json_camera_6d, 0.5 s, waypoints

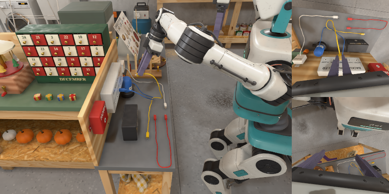R 341 -310 906, 2 78 62, -40 58 -71, 128. L -26 -117 886, -39 77 50, 19 60 -77, 12. Base. Camera 696, -2 -78 -62
{"right": {"position": [0.341, -0.310, 0.906], "rotation": [0.915, 0.235, -0.329, -0.403, 0.575, -0.712], "gripper": 0.128}, "left": {"position": [-0.026, -0.117, 0.886], "rotation": [0.900, 0.205, 0.385, 0.193, 0.605, -0.773], "gripper": 0.012}, "base": [0.000, 0.000, 0.000]}

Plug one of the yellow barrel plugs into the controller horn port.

{"right": {"position": [0.340, -0.310, 0.906], "rotation": [0.915, 0.234, -0.329, -0.403, 0.575, -0.712], "gripper": 0.128}, "left": {"position": [-0.081, -0.086, 0.948], "rotation": [0.915, 0.328, 0.233, -0.023, 0.621, -0.783], "gripper": 0.000}, "base": [0.000, 0.000, 0.000]}
